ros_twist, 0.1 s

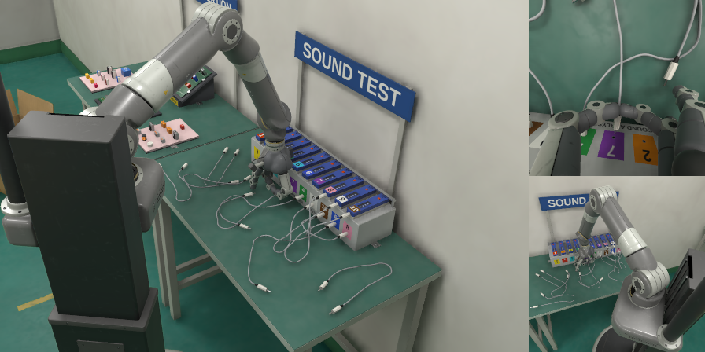R 489 -367 835, -6 -7 -100, 77 63 -9, 0, tips 0 -7 158, 30 100 174, 0 13 161, -30 100 174. Base. Camera -973 -443 1912, 82 7 -57, 9 -100 1

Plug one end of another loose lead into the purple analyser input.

twist: {linear: {x: 0.008, y: -0.021, z: 0.011}, angular: {x: 0.00, y: 0.00, z: 0.00}}
gripper: {position: 0.000}
thumb: {thumb_x: 0.000, thumb_y: 0.000, thumb_z: 0.000}
index: {index_x: 0.000, index_y: 0.000, index_z: 0.000}
middle: {middle_x: 0.000, middle_y: 0.000, middle_z: 0.000}
ring: {ring_x: 0.000, ring_y: 0.000, ring_z: 0.000}
cmd_vel: {linear: {x: 0.000, y: 0.000}, angular: {z: 0.00}}
